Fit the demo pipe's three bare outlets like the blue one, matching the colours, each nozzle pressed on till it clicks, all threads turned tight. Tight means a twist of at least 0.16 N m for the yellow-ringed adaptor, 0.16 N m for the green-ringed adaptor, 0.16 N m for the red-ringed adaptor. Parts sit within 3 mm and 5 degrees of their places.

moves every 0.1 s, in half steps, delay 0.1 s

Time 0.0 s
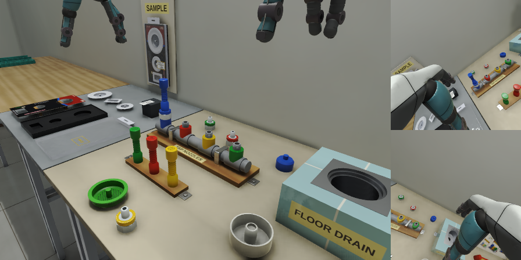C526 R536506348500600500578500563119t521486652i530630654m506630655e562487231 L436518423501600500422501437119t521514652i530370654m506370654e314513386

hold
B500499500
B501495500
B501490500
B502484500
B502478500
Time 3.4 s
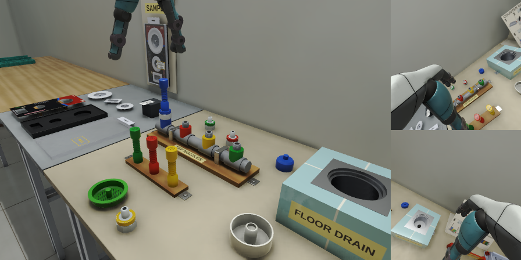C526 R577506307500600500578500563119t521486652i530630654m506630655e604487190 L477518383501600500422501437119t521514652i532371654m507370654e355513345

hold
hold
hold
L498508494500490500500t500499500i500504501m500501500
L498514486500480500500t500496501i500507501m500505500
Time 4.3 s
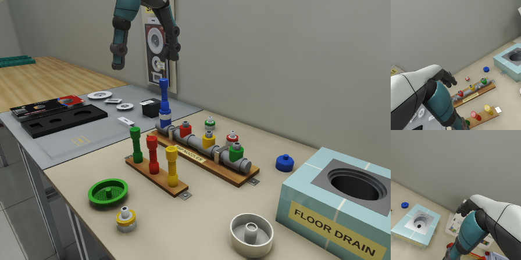C526 R577506307500600500578500563119t521486652i530630654m506630655e604487190 L476524377501600500442501419100t522503653i534385655m509381654e354515345

L491542462500458502500t500489500i500510500m500511500
L491542462500458502500t500489500i500511500m500511500
L491542462500458502500t500490500i500511500m500511500
L493540462502460500500t500490500i500510500m500511500
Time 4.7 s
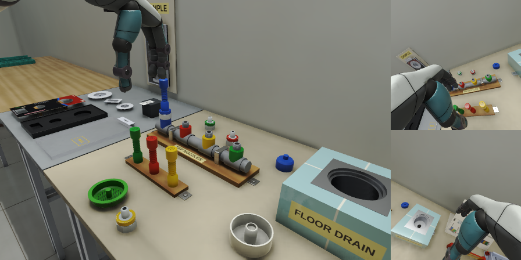C526 R577506307500600500578500563119t521486652i530630654m506630655e604487190 L474532370501600500468500405073t522490653i534398655m509395654e354509343

L493540462500460500500t500490500i500504500m500510500
L493542462500458500500t500497500i500503500m500505500
L491540462500458502500t500498500m500503500
L493540462500458502500t500497500
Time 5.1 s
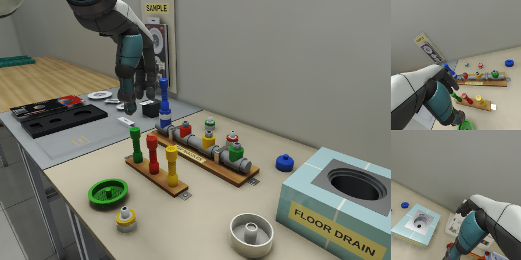C526 R577506307500600500578500563119t521486652i530630654m506630655e604487191 L473540363501600501493501400058t522482654i534404655m509403654e356496340

L493540462500458500500t500494499i500504499m500504499
L493540462500458500500t499500500i500501500m500501500
L493542462500458500500t500498500i500501500m500501500
L493540464500458500500t500501500i500498500m500499500
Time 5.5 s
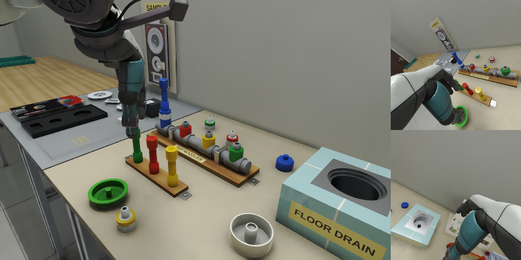C526 R577506307500600500578500563119t521486652i530630654m506630655e604487191 L472548355500600501522501402053t521479653i534406655m509406654e364481339

L493540462498460500500i500499500
L493540464498460500500
L493540464500458500500e564440496
L493538464500458500500e573420479
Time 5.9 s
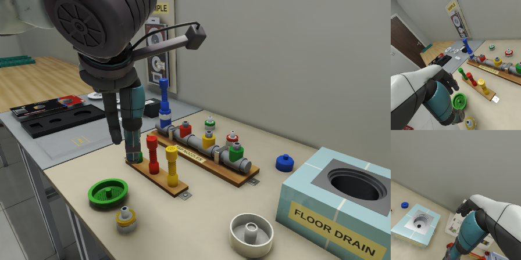C526 R577506307500600500578500563119t521486652i530630654m506630655e604487190 L470556348500600501548500413054t521479653i534405655m509405654e376470338

L493534468500458500500e571426480
L493528472498458500500
L495526476498458500500
L497522482498460500500
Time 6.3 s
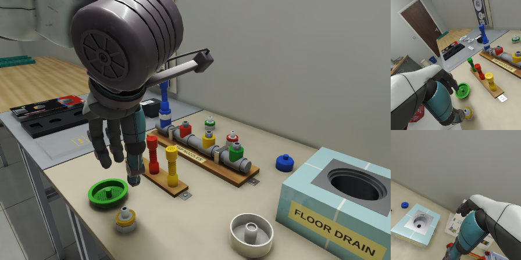C526 R578506307500600500578500563119t521486652i530630654m506630655e604487190 L469564341500600501574500433054t521479653i534405655m509405654e389458336

L498516486500466502500
L498510490500472500500
L498504494500484500500
hold
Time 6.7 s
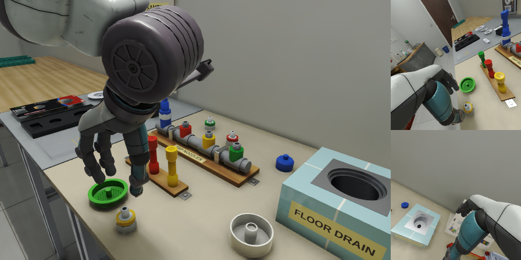C526 R578506307500600500578500563119t521486652i530630654m506630655e604487190 L468566339500600501586500449054t521479653i534405655m509405654e396456336

hold
hold
hold
L500528504
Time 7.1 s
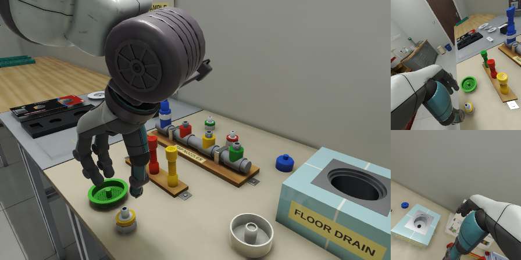C526 R577506307500600500578500563119t521486652i530630654m506630655e604487190 L468566339500600500586500449054t521479653i534405655m509405654e396456336

L500556506
L500574508e535526537
L502570506t500499500i500501500
L500560502t500496500i500502500m500501500e541510521
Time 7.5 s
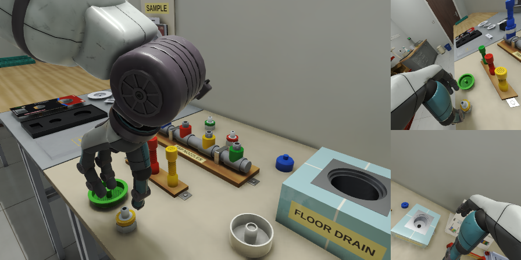C526 R577506307500600500578500563119t521486652i530630654m506630655e604487190 L468579340500600500586500449054t521479653i534405655m509405654e402460342

L500548500t500499500e560470488
L500534498t500496500i500504500m500504500e569446466
L500524498t500494500i500507500m500507500e567444460
L500516500t500490500i500510500m500510500e547462468
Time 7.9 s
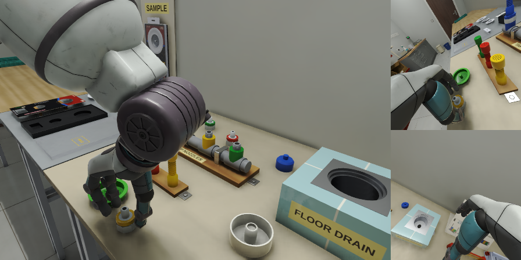C526 R577506307500600500578500563119t521486652i530630654m506630655e603487190 L468586340500600500586500449048t522477653i534408655m509408654e415452338

L498510502t500489500i500511500m500511500e531476479
L498506502t500490500i500511500m500511500e514488490
Lt500498500i500505500m500511500
Lt500495499i499503499m500501499
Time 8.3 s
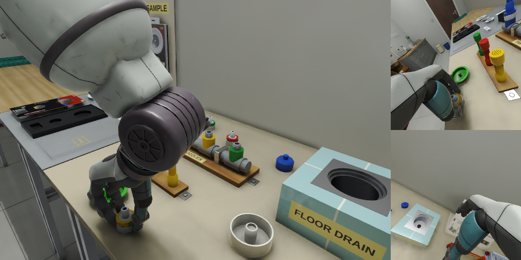C526 R577506307500600500578500563119t521486652i530630654m506630655e604487191 L468588340500600500586500449029t521469654i534419655m509419655e419449335

Lt501484495i499506497m500503497
Lt502476493i498509497m500506496
Lt502482495i499508497m500506497
L500496500t502482495i498511497m500509497
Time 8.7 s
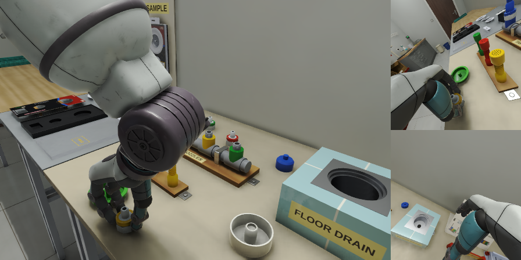C526 R577506307500600500578500563119t521486652i530630654m506630655e604487190 L468588340500600500586500449028t521466653i534418655m509418654e419449335

L500474498t502481495i498512497m500510497e458514509
L500446500e417532519
L500418502t503479494i498513497m499511496e387550526
L502400506t503477493i498513496m499511495e396540510
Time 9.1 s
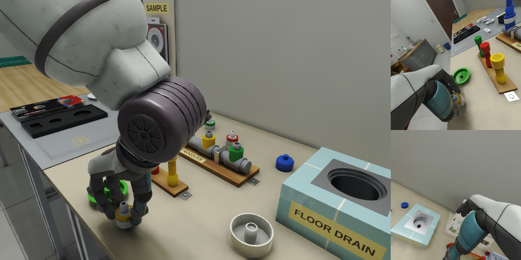C526 R578506307500600500578500563119t521486652i530630654m506630655e604487190 L468581340500600500586500449026t521466653i534419655m509419654e406454338

L513394518500496500500t503476493e430514488
L525400531500494500500m500511496
L542416553500492502500
L552436570500492502500
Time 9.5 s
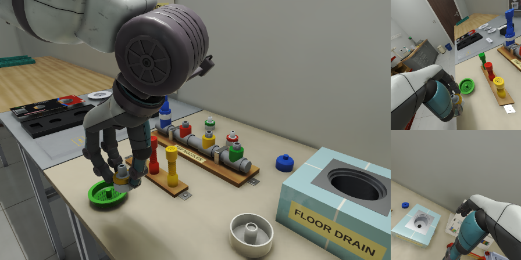C526 R577506307500600500578500563119t521486652i530630654m506630655e604487191 L471561344500600500587500451026t521466653i534420654m508420654e396454335

L559460584500492500500
L563478590500494500500e555500520
L563490594500494500500
L565494594502492500500
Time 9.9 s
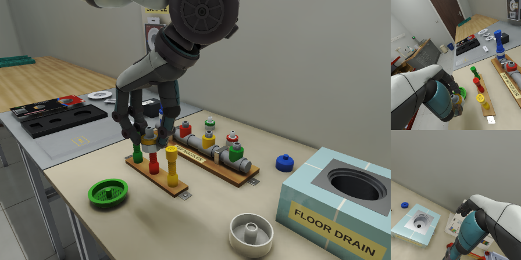C526 R577506307500600500578500563119t521486652i530630654m506630655e604487190 L483554361499600500590500456026t521466653i534420654m509419654e407453338

L565496592502492498500
L567496590502494498500e571516524
L565496592502494498500e561540542
L565496592502492500500e561544542
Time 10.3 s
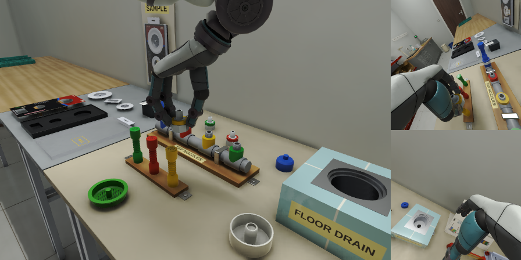C526 R577506307500600500578500563119t521486652i530630654m506630655e604487190 L496553379500600499592500461026t521466653i534420654m509419654e421457343

L559498588502492500500
L555498578502494498500
L544496559504494498500
L529496541504494498500
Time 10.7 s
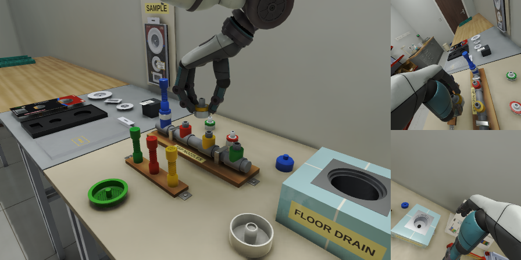C526 R578506307500600500578500563119t521486652i530630654m506630655e604487191 L507552396499600499594500466026t521466653i534420654m509419654e434462348

L515498522
L504500508502498500500
hold
hold
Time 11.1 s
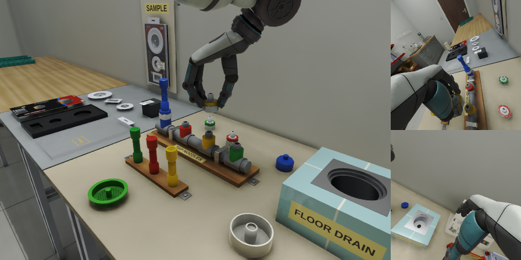C526 R577506307500600500578500563119t521486652i530630654m506630655e604487191 L510552400499600500595501468026t521466653i534420654m509419654e437463348

hold
L500524502
L498548502e495532524
L498562502e489548536
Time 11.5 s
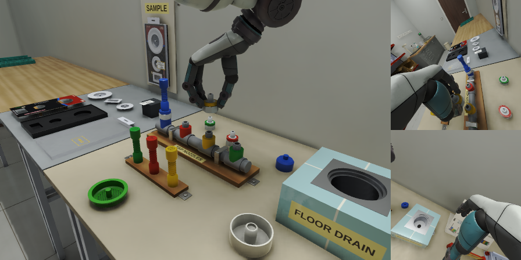C526 R577506307500600500578500563119t521486652i530630654m506630655e604487190 L510555400499600500595501468026t521466653i534420654m509419654e437465350

L498556504e491542530
L500546502500500498500
L500534498
L500520498
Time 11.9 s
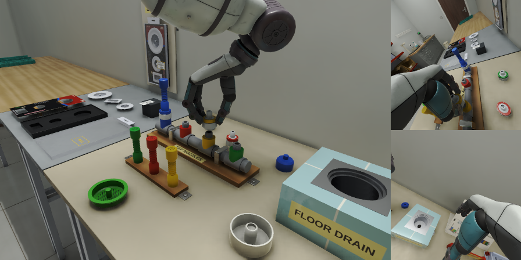C526 R577506307500600500578500563119t521486652i530630654m506630655e604487191 L510566400500600500595500468026t521466653i534420654m509419654e436472354

L500516500
L500516502500504500500
L500516502500508500500
L500518500500518500500
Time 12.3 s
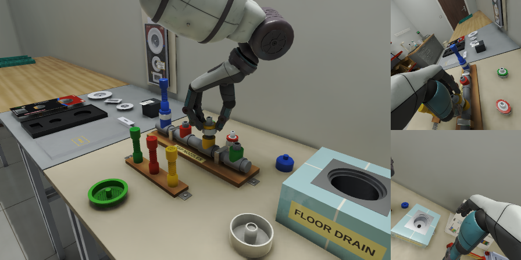C526 R577506307500600500578500563119t521486652i530630654m506630655e604487191 L510568400500600500594500467026t521466653i534420654m509419654e437472355

L502514498500526500500
L502510498498530500500
L500510500498528498500
L502510500498520498500
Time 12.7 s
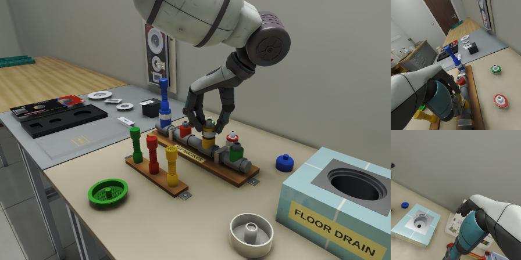C526 R577506307500600500578500563119t521486652i530630654m506630655e604487190 L510569400499600501587501451026t522466653i534420654m508420654e433472355

L502510498
hold
hold
L502510500498544498500
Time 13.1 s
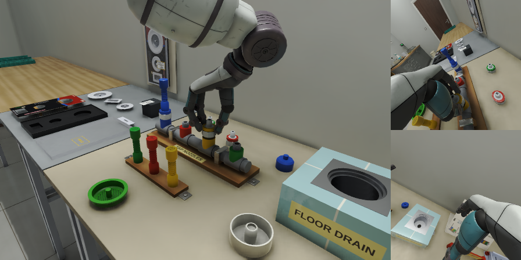C526 R577506307500600500578500563119t521486652i530630654m506630655e604487190 L510569400499600501584501446026t522466653i534420654m508419654e432472355

L502510500498588500500
L500510498496612498500
L500510498496614498500
L502510498496616498500
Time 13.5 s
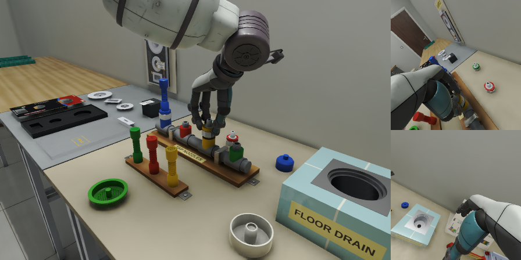C526 R577506307500600500578500563119t521486652i530630654m506630655e604487190 L510569400499600501542501409026t522466653i534420654m508419654e413474355

L502508498496616498500
L502508498496608498500e370576502
L502508498496600498500e394572500
L502508498496592498500e416568499
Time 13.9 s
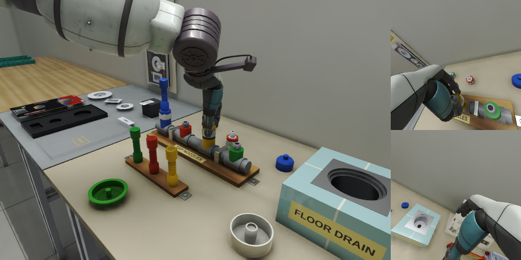C526 R577506307500600500578500563119t521486652i530630654m506630655e604487190 L510569400499600501461501408026t521466653i534420654m508419654e389486355

L502508498496584498500e432570502
L502508498496578498500e452566506
L502508498496574500500e468558507
L504508498496572500500t505475492i498511497
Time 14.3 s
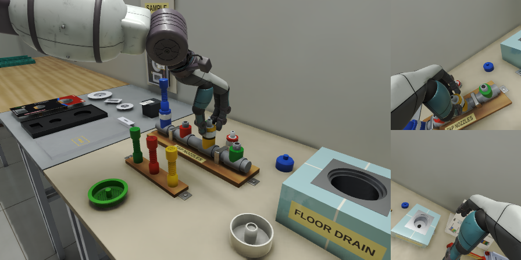C526 R577506307500600500578500563119t521486652i530630654m506630655e604487190 L509569400500600501422501437026t520466653i534421654m508419654e378499356

L504508498496572500500e494550514
L502508498496572500500e509542518
L502508496496574500500e519528517
L502508496496574502500e533514519
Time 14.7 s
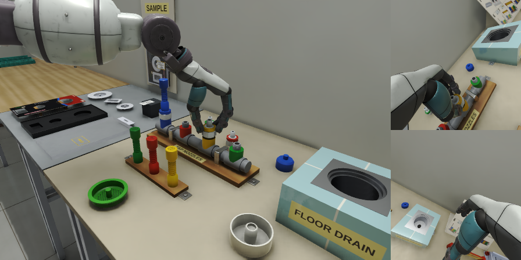C526 R577506307500600500578500563119t521486652i530630654m506630655e604487190 L509569401501600501402501480026t521467653i534421654m508420654e378507358

L504508496496576502500
L502508496498582502500
L502506496498590502500
L502506498498598502500
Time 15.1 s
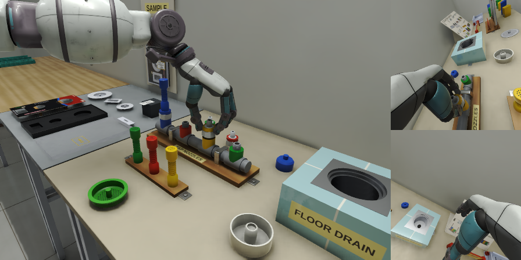C526 R577506307500600500578500563119t521486652i530630654m506630655e604487190 L509569401501600501406501533026t521467653i534422654m508420654e388507363

L502506498498606504500
L502506498498612504500
L502506498498616504500
L504506496498596504500t502486497i499505499m500505498
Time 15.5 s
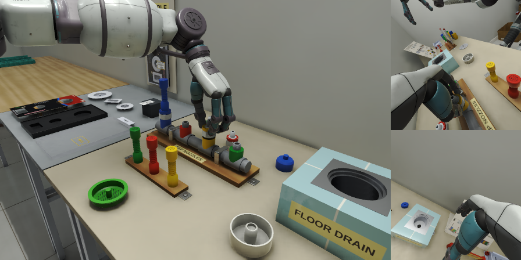C526 R577506307500600500578500563119t521486652i530630654m506630655e604487190 L509569401501600500451500587026t522467653i534421654m508421654e410504368

L504504496500560504500t499500500i500501500m500499500
L502504498500528502500t499500500i500499500
L500504498t498500500
Li500498500m500498500
